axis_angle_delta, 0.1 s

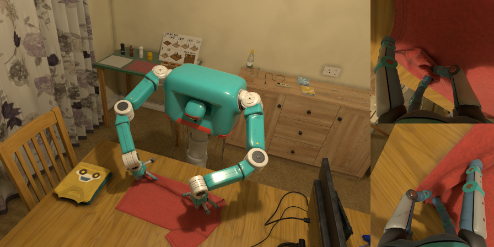R 433 -134 27, -46 -6 -88, 88 10 -47, 4, tips 0 -10 122, 86 0 117, 0 8 120, -86 0 117. L 442 217 38, -40 -4 -91, 91 10 -40, 8, tips 0 12 121, 86 0 116, 0 -9 120, -86 0 117. Base. Camera 1237 476 1056, -75 -35 -56, -47 88 7

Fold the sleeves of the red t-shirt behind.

right position: 0.3 0.0 0.1; rotation: -0.03 -0.56 -0.83 0.1; gripper: 4.5; thumb: 0.0 -2.1 0.1; index: 0.7 0.0 -0.5; middle: 0.0 2.2 0.2; ring: -0.7 0.0 -0.5
left position: 0.3 0.1 0.2; gripper: 5.5; thumb: 0.0 2.3 0.1; index: 1.0 0.0 -0.7; middle: 0.0 -2.6 0.2; ring: -1.0 0.0 -0.8
base: 0.0 0.0 0.0
